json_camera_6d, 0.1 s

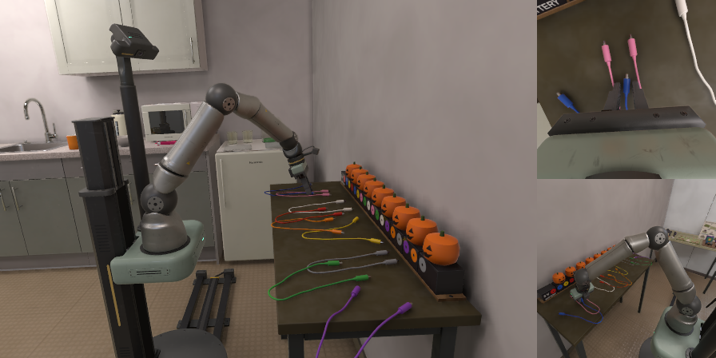R 165 47 1331, 39 91 17, -21 27 -94, 20. Base. Camera 418, -5 -96 -26
{"arm": {"position": [0.165, 0.047, 1.331], "rotation": [0.898, -0.326, -0.296, -0.212, 0.268, -0.940], "gripper": 0.020}, "base": [0.000, 0.000, 0.000]}

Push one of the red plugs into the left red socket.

{"arm": {"position": [0.158, 0.028, 1.327], "rotation": [0.898, -0.326, -0.296, -0.212, 0.268, -0.940], "gripper": 0.025}, "base": [0.000, 0.000, 0.000]}
